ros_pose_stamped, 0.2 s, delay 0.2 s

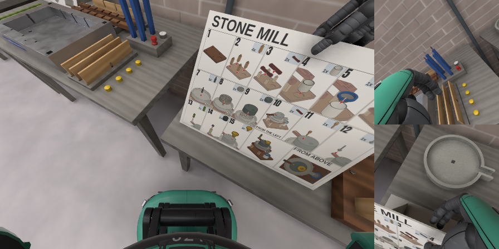R 452 -233 252, -21 56 -80, 75 -43 -50, 30, tips 15 25 125, 24 69 126, 6 69 126, -10 40 66, -21 39 60. L 432 379 368, 23 -10 -97, -88 41 -26, 50, tips 15 -14 124, 24 -79 126, 6 -79 126, -10 -40 66, -21 -39 59. Base. Head 0 42. Camera 221 0 383, 48 0 -88, 0 -100 0
right_pose: {position: {x: 0.4518, y: -0.2335, z: 0.2523}, orientation: {x: -0.845, y: -0.433, z: -0.034, w: 0.313}}
right_gripper: {position: 0.0296}
right_thumb: {thumb_x: 0.0152, thumb_y: 0.0246, thumb_z: 0.1247}
right_index: {index_x: 0.0236, index_y: 0.0694, index_z: 0.1256}
right_middle: {middle_x: 0.0062, middle_y: 0.0691, middle_z: 0.1255}
right_ring: {ring_x: -0.0098, ring_y: 0.0403, ring_z: 0.0665}
right_little: {little_x: -0.0212, little_y: 0.0392, little_z: 0.0600}
left_pose: {position: {x: 0.4323, y: 0.3792, z: 0.3680}, orientation: {x: -0.534, y: 0.836, z: -0.108, w: 0.071}}
left_gripper: {position: 0.0501}
left_thumb: {thumb_x: 0.0149, thumb_y: -0.0140, thumb_z: 0.1245}
left_index: {index_x: 0.0241, index_y: -0.0792, index_z: 0.1257}
left_middle: {middle_x: 0.0060, middle_y: -0.0791, middle_z: 0.1256}
left_ring: {ring_x: -0.0100, ring_y: -0.0402, ring_z: 0.0657}
left_little: {little_x: -0.0213, little_y: -0.0386, little_z: 0.0593}
base: {forward: 0.0000, left: 0.0000, turn_left: 0.000}
head: {pan: -0.001, tilt: 0.734}

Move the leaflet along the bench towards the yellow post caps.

right_pose: {position: {x: 0.4522, y: -0.2334, z: 0.2526}, orientation: {x: -0.845, y: -0.433, z: -0.033, w: 0.313}}
right_gripper: {position: 0.0121}
right_thumb: {thumb_x: 0.0152, thumb_y: 0.0351, thumb_z: 0.1247}
right_index: {index_x: 0.0236, index_y: 0.0593, index_z: 0.1257}
right_middle: {middle_x: 0.0062, middle_y: 0.0590, middle_z: 0.1257}
right_ring: {ring_x: -0.0099, ring_y: 0.0403, ring_z: 0.0667}
right_little: {little_x: -0.0210, little_y: 0.0392, little_z: 0.0602}
left_pose: {position: {x: 0.4324, y: 0.3792, z: 0.3679}, orientation: {x: -0.534, y: 0.836, z: -0.108, w: 0.071}}
left_gripper: {position: 0.0502}
left_thumb: {thumb_x: 0.0146, thumb_y: -0.0142, thumb_z: 0.1245}
left_middle: {middle_x: 0.0060, middle_y: -0.0790, middle_z: 0.1255}
left_ring: {ring_x: -0.0101, ring_y: -0.0404, ring_z: 0.0656}
left_little: {little_x: -0.0210, little_y: -0.0387, little_z: 0.0593}
base: {forward: 0.0000, left: -0.0003, turn_left: 0.000}
head: {pan: 0.002, tilt: 0.734}
